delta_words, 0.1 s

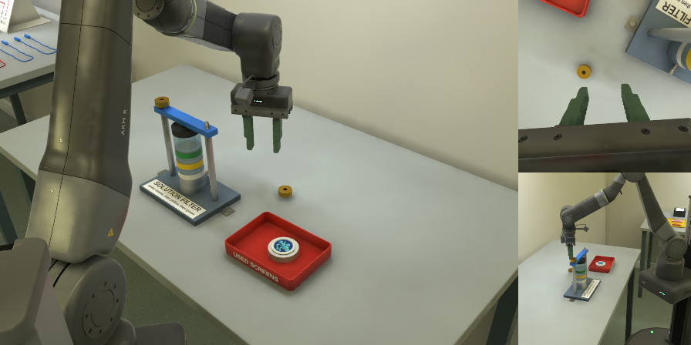R -15 548 939, 0 100 -1, -96 0 26, 44. Camera 668, -2 55 84, 100 4 0

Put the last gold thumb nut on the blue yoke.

R right 31 down 35 near 10 ccw 16
